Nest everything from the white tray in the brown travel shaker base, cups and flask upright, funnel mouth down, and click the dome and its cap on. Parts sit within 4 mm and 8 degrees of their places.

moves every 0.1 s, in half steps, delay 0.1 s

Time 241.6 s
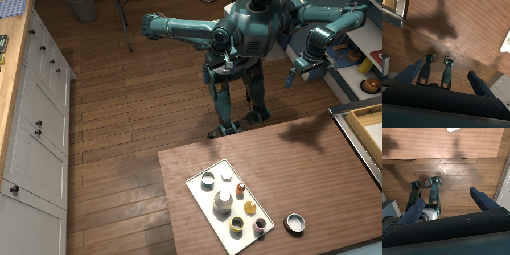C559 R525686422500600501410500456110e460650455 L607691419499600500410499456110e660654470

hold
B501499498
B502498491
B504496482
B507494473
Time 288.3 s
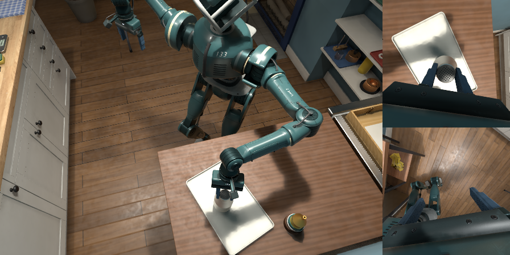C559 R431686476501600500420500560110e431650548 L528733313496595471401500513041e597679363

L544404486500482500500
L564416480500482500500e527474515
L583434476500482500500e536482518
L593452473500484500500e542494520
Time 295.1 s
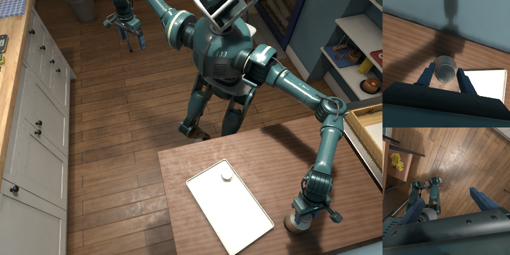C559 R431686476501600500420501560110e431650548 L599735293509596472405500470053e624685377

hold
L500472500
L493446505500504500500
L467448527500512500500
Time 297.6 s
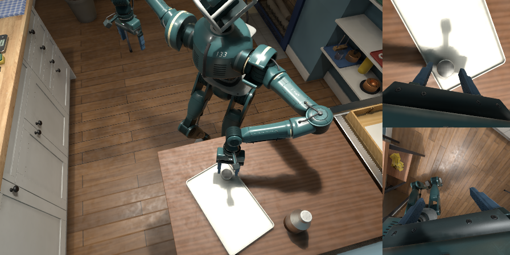C559 R431686476501600500420500560110e431650548 L535755345496595470401500514063e609685367

L500532496
L500534498
L500528500500500500460
L500518500502500500460
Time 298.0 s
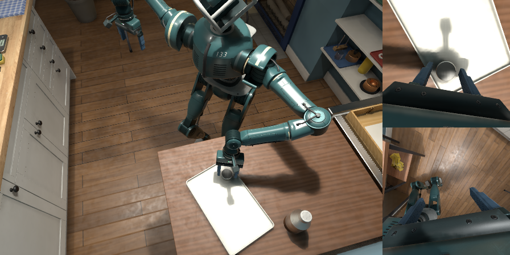C559 R431686476501600500420500560110e431650548 L534760345496595471401500514063e608686367

L500508500500502500460
L500502500500502500460
L500502502500500500490
L500502500500500500490
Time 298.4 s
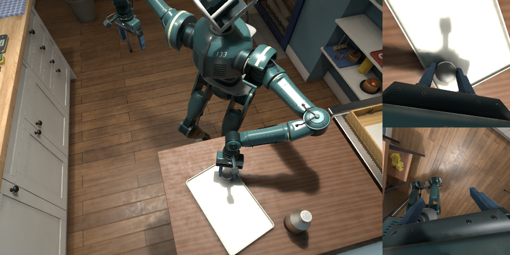C559 R431686476501600500420501560110e431650548 L534762344496596471401500514048e608687367

L500502500500500500490
hold
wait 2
L500474500
L502444500500496500500
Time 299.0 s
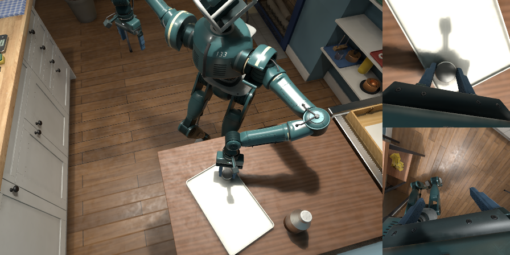C559 R431686476501600500420501560110e431650548 L535762345496596471401500514048e608687367

L507416493500492500500
L516402485500488500500
L531404475500484500500
L544412464500482498500e528478519
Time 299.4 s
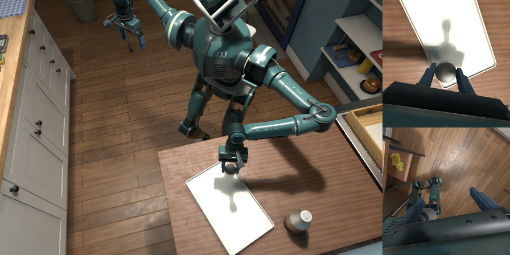C559 R431686476501600500420501560110e431650548 L537743342497595470400499507048e612683369

L559428452500484498500
L570448443500486500500
L577464437500486500500
L581470434498486500500
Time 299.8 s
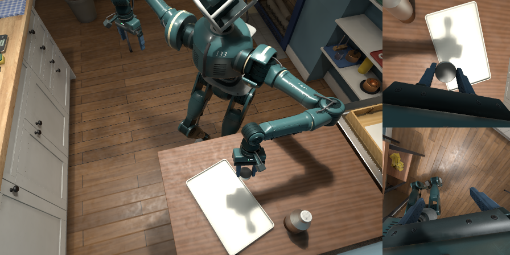C559 R431686476501600500420501560110e431650548 L551728331501596471400499496048e619681374

L581476434498486498500
L581476432500486498500
L581476434500486498500
L583476434498488500500
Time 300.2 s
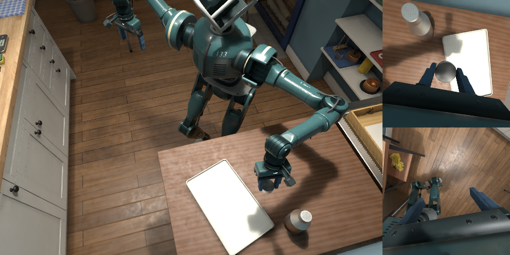C559 R431686476501600500420501560110e431650548 L569723317504596472401500485048e624683378

L581478434498488500500
L583482432498488500500
L581490432498488498500
L577500435498486498500e485488488
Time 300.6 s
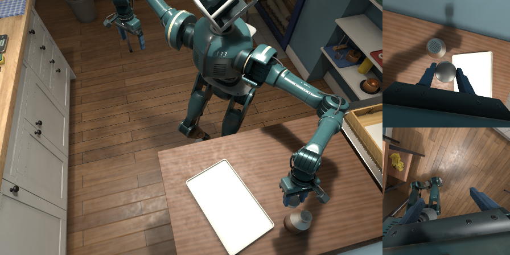C559 R431686476501600500420501560110e431650548 L588718302506596472403499476048e625684378

L555516455498490498500e491490493
L531528475498494500500
L511522489
hold
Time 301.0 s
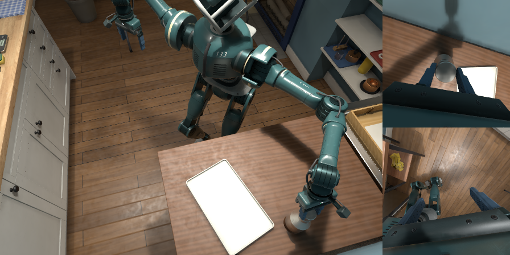C559 R431686476501600500420501560110e431650548 L598722294509596472405500470048e623682377

hold
hold
L500508500
L502516500
L502520500
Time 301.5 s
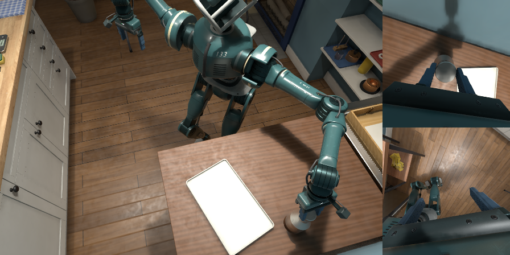C559 R431686476501600500420501560110e431650548 L598723294509596472405500470048e623683377

L500520500
L500524500
L500526500
L500520502
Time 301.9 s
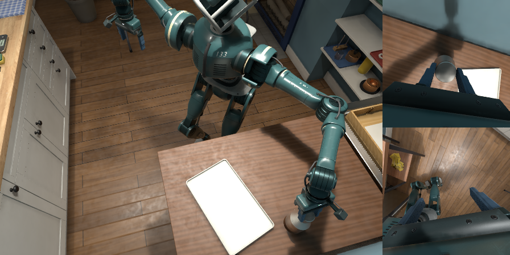C559 R431686476501600500420501560110e431650548 L599728294509595472405500469048e624684377

L500506502
hold
hold
L500510500
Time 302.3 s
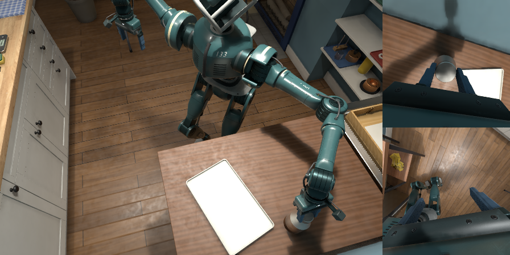C559 R431686476501600500420501560110e431650548 L599730294509595472405500470048e624684378

L500520500
L500524502
L500528502
L500528500504500500500
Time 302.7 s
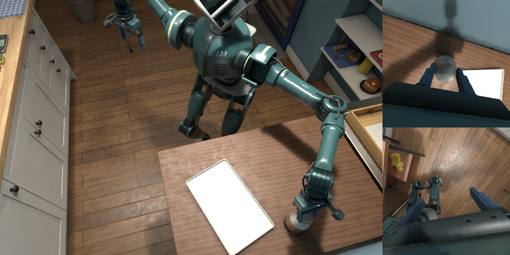C559 R431686476501600500420501560110e431650548 L599731294509595470405500470048e624685378

hold
hold
L498516500
L498506500
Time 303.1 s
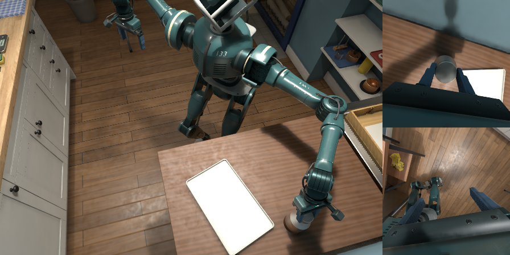C559 R431686476501600500420501560110e431650548 L599732294509595471405500470048e624685378

L498494498
L498484500
L498476500
L498478500
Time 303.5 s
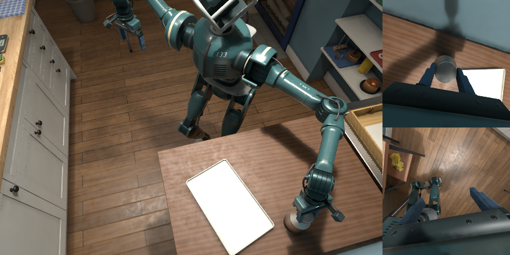C559 R431686475501600500420500560110e431650548 L599731294509596473405500470048e624685377

hold
hold
hold
hold
L500504502
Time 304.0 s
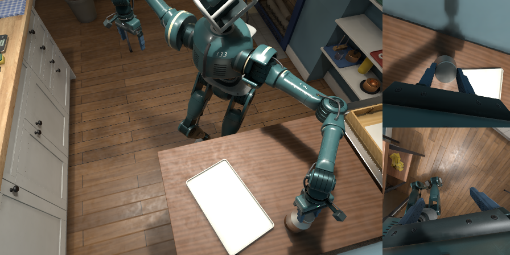C559 R431686476501600500420500560110e431650548 L599729293509596472405500470048e624684377

L500514502
L500514502
L500506502
L500504500
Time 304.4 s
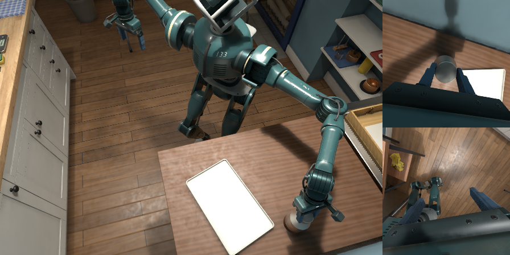C559 R431686476501600500420500560110e431650548 L599732294509596472405500470048e624685378

hold
hold
L500504500500500500513
hold
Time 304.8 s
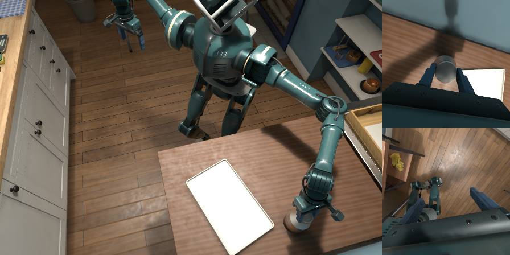C559 R431686476501600500420501560110e431650548 L599732294509596472405500470048e624685378

hold
hold
L500500500
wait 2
L500472500
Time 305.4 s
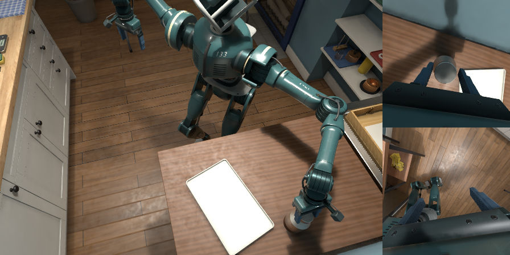C559 R431686476501600500420501560110e431650548 L599732294509596472405500470061e624685378

L500444504500500500540
L492426523500500500540
L485422547500500500540
L479440570500500500540
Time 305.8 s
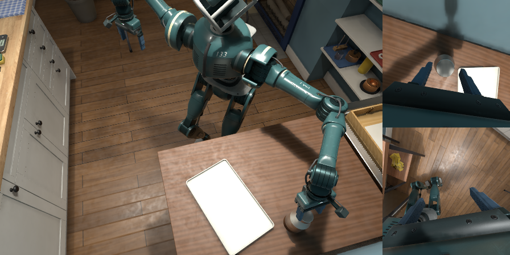C559 R431686476501600500420500560110e431650548 L598722296508596472405500470070e624684378

L476462584
L479476572
L485484553
L491496527
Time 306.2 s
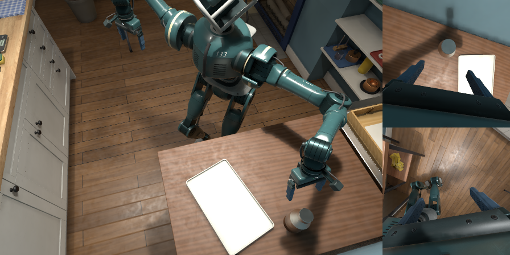C559 R431686476501600500420500560110e431650548 L593712311509595471405500470106e630686384

L497500510
hold
hold
hold
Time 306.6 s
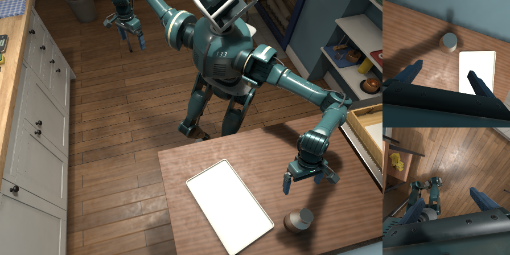C559 R431686476501600500420500560110e431650548 L592711315509595472405500470110e631687385

hold
hold
hold
hold
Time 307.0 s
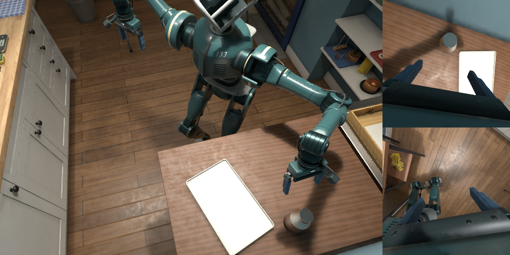C559 R431686476501600500420500560110e431650548 L592711315509596472405500470110e631686385

hold
hold
hold
hold
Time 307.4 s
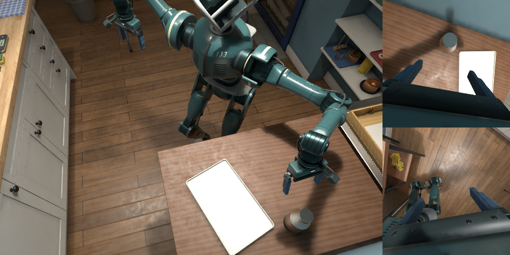C559 R431686476501600500420500560110e431650548 L592711315509596472405500470110e631686385

done
